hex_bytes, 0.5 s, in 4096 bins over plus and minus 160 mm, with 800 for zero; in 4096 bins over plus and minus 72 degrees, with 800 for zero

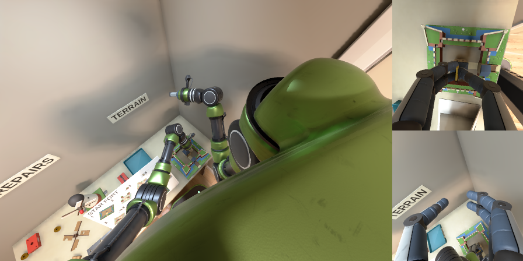R -91 511 511, -42 61 67, 91 29 30, 34, tips 0 -26 145, 12 25 147, -12 25 147. L -60 856 347, 5 98 19, 70 10 -70, 0, tips 0 7 143, 12 -7 146, -12 -6 146. Base. Camera 1810, 0 87 49, 100 0 0

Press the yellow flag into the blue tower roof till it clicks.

805803811800800800BB08008008008008008008008008008357DC75E801803800FFF8008008008007ED80B800800800800800800
